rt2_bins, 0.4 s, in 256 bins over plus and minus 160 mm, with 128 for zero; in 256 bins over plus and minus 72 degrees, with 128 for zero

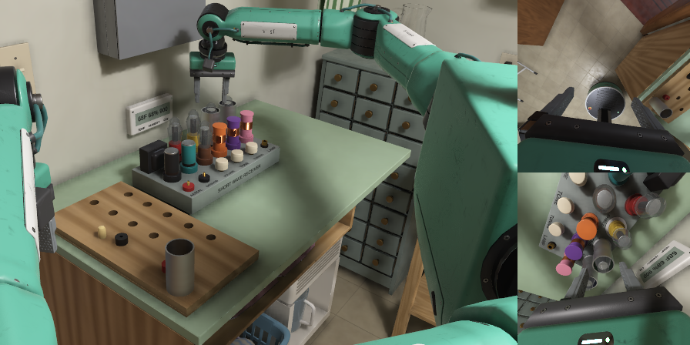R 584 -687 1085, 6 -19 -98, 96 29 0, 59. L 622 135 1165, 0 0 -100, 0 -100 0, 110. Base. Camera 310 555 1572, 9 -87 -49, -99 -14 6

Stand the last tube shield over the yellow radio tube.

0 118 202 138 130 128 128 112 128 128 128 128 128 128 0 128 128 128
